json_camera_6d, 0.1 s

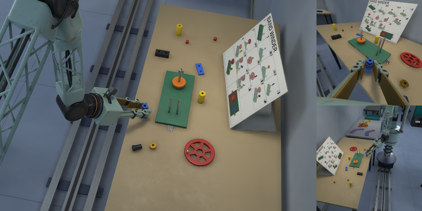R -61 14 1572, 68 5 74, 49 72 -50, 28. Base. Camera 1331, 7 -59 -80
{"arm": {"position": [-0.061, 0.014, 1.572], "rotation": [0.555, -0.692, -0.461, 0.485, 0.720, -0.496], "gripper": 0.028}, "base": [0.000, 0.000, 0.000]}

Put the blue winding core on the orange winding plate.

{"arm": {"position": [-0.052, -0.008, 1.557], "rotation": [0.573, -0.669, -0.473, 0.446, 0.739, -0.505], "gripper": 0.000}, "base": [0.000, 0.000, 0.000]}
